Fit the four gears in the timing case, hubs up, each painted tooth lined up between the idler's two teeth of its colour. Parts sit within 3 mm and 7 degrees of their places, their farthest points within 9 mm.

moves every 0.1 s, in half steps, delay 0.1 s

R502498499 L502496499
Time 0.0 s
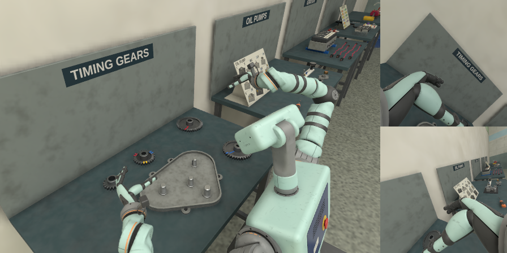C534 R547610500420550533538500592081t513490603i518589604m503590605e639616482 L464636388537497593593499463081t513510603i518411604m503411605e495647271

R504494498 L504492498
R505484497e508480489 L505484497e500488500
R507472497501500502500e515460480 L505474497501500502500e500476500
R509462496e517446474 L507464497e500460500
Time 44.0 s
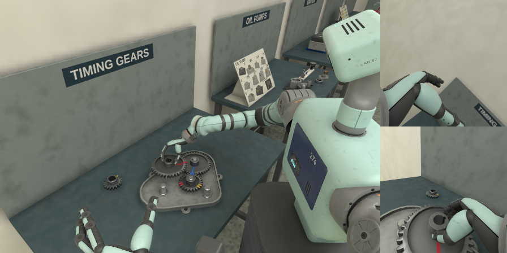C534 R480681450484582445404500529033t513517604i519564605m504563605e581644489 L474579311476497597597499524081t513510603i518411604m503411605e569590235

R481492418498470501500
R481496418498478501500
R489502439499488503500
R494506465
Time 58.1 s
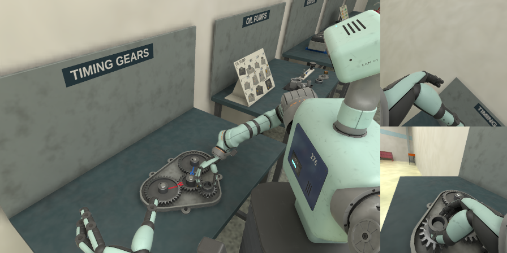C534 R520689429505580440400500492034t514516604i520564606m505562605e606641489 L474579311476497597597499524081t513510603i518411604m503411605e568590235

R502514499
R502512499
R500506500
hold
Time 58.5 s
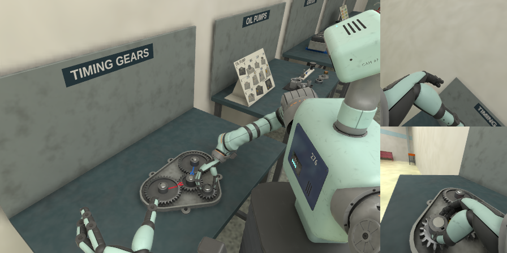C534 R520692429505580440400500492034t512516604i520564605m505562605e606643488 L474579311476497597597499524081t513510603i518411604m503411605e568590235

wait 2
Rt502517496i499491498m500494498
Rt501506500i500497500m500498500
R500498500t500499500i500501500m500501500
R500496500t500499500i500501500m500501500
R502496499t500499500i500502500m500502500
R502492499t500498500i500502500m500502500
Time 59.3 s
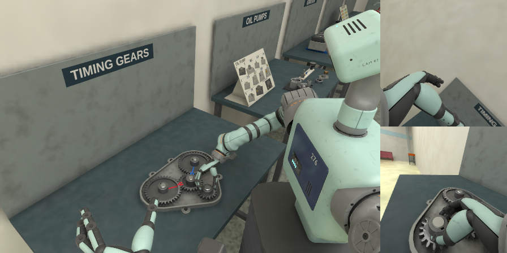C534 R520692429505580440400500492038t513514604i520565606m505564605e606643488 L474579311476497597597499524081t513510603i518411604m503411605e568590235

R502480499t500494500i500505500m500506500
R501466502t500491500i500508500m500509501
R503448501t500493500i500506500
R507436506500498500500m500504500
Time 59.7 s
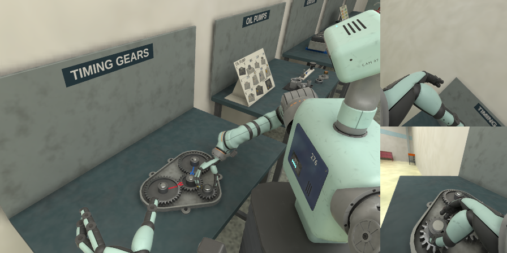C534 R520687429505580440400500492052t512507605i520572606m505571605e606639490 L474579311476497597597499524081t513510603i518411604m503411605e568590235

R523440520500490500500
R541450534500480500500e514414540
R555462547500474500500e529412528
R566474555500472500500e545428512
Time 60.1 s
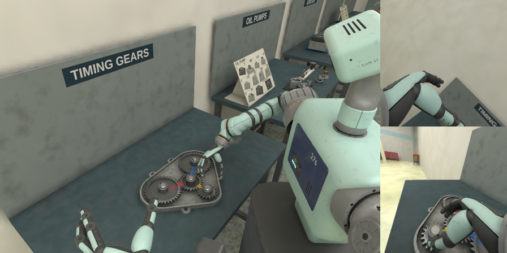C534 R526675435511580442402500482056t512505605i520574606m505574605e610622497 L474579311476497597597499524081t513510603i518411604m503411605e568590235

R570480559498470501500e553454495
R571482561498468501500e556472487
R570484559498470501500
R563488554499474498500
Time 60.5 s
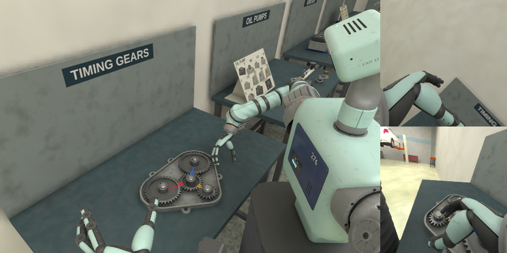C534 R542671448523580445408499460056t512505605i520574606m505574605e622614495 L474579311476497597597499524081t513510603i518411604m503411605e568590235

R549490543499482498500
R534492530
R519494517
hold
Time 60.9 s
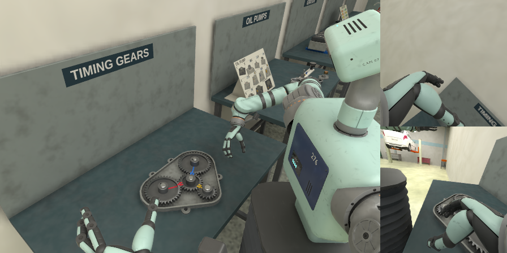C534 R552669456529580447413499451056t512505605i520574606m505574605e627611493 L474579311476497597597499524081t513510603i518411604m503411605e568590235

R500498500500498500500
hold
hold
hold
